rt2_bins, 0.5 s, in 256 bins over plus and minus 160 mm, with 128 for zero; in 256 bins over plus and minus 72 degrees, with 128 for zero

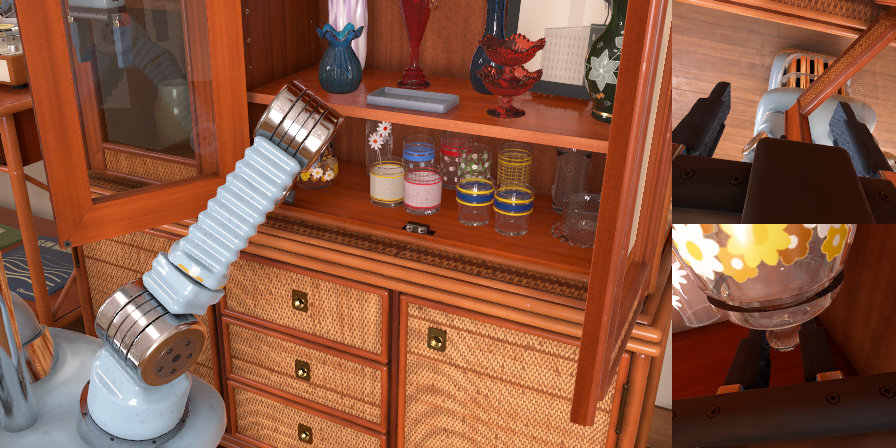R 672 -90 741, 97 22 15, -21 98 -5, 29. L 425 203 904, 0 0 -100, 0 -100 0, 94. Camera -570 -865 1190, 79 46 -41, 50 -87 -2

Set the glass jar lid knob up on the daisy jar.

0 128 128 123 128 130 128 252 128 128 128 128 128 128 0
